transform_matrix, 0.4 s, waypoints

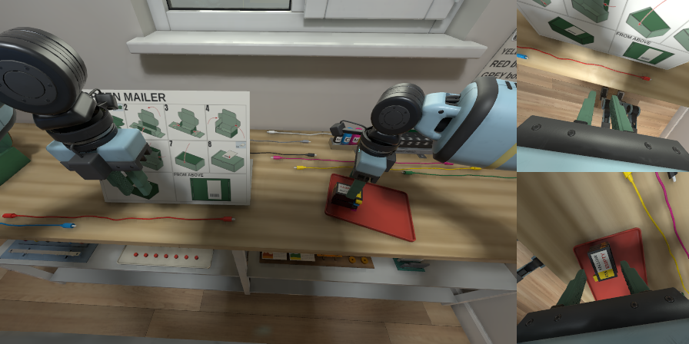R 528 -231 86, -1 -1 -100, 92 -39 0, 62. L 426 246 176, 1 -1 -100, 3 -100 1, 26. Base. Camera 220 3 459, 67 3 -74, 4 -100 0
right matrix: 0.386 0.923 -0.006 0.528 0.923 -0.386 -0.009 -0.231 -0.010 -0.003 -1.000 0.086; gripper: 0.062
left matrix: 0.999 0.034 0.006 0.426 0.034 -0.999 -0.008 0.246 0.006 0.009 -1.000 0.176; gripper: 0.026
base: 0.000 0.000 0.000

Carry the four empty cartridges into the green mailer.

right matrix: 0.317 0.949 -0.005 0.527 0.948 -0.317 -0.009 -0.232 -0.010 -0.002 -1.000 0.027
